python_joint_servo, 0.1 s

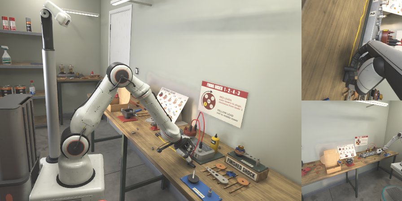R joints -7 26 116 -59 -16 -13, 705 95 20, 59 -34 -73, 30 93 -20, 1, tips 23 49 154, 30 80 157, 9 62 94, -14 58 84, -31 59 76. Torso joints 519. Base. Camera 158 -832 681, 26 93 -27, 97 -25 8
arm.servo_j([-0.119, 0.445, 2.033, -1.028, -0.273, -0.221])
arm.gripper.move(0.001)
arm.move_thumb(0.023, 0.049, 0.154)
arm.move_index(0.030, 0.080, 0.157)
arm.move_middle(0.009, 0.062, 0.094)
arm.move_ring(-0.014, 0.058, 0.084)
arm.move_little(-0.031, 0.059, 0.076)
torso.move(0.519)
base.move(0.000, 0.000, 0.000)

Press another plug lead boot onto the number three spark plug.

arm.servo_j([-0.121, 0.425, 2.032, -1.085, -0.265, -0.164])
arm.gripper.move(0.000)
arm.move_thumb(0.027, 0.066, 0.146)
arm.move_index(0.029, 0.063, 0.147)
arm.move_middle(0.009, 0.062, 0.091)
arm.move_ring(-0.014, 0.059, 0.081)
arm.move_little(-0.030, 0.059, 0.074)
